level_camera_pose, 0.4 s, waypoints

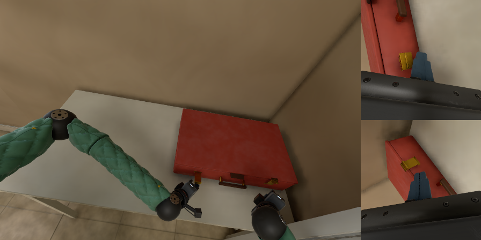R 428 651 178, 54 67 51, -49 74 -46, 0. L 164 747 243, 61 58 53, -44 81 -39, 0. Base. Camera 799, 9 76 64, 99 -12 0
R607663294554567551451574454000 L541687311561558553456581461000 B500500500

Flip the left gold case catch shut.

R607663294554567551451574454005 L541682311561558553456581461001
